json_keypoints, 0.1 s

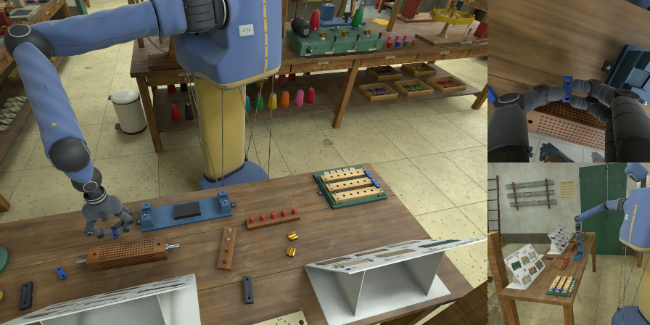R 421 -825 49, 0 -1 -100, 16 99 -1, 8, tips 0 -18 159, 15 13 161, -15 13 160. Base. Camera 1098 -800 880, -57 45 -68, 60 80 2
{"arm": {"points": [420.9, -824.5, 169.2, 419.1, -839.3, 49.3, 423.8, -811.2, 49.1], "thumb": [0.0, -18.1, 158.9], "index": [15.2, 12.8, 160.6], "middle": [-15.2, 12.9, 160.3]}, "base": [0.0, 0.0, 0.000]}

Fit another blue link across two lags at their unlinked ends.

{"arm": {"points": [421.7, -823.0, 174.0, 420.5, -833.6, 54.1, 423.8, -813.9, 53.9], "thumb": [0.0, -13.0, 155.9], "index": [15.2, 8.2, 158.2], "middle": [-15.2, 9.7, 158.6]}}
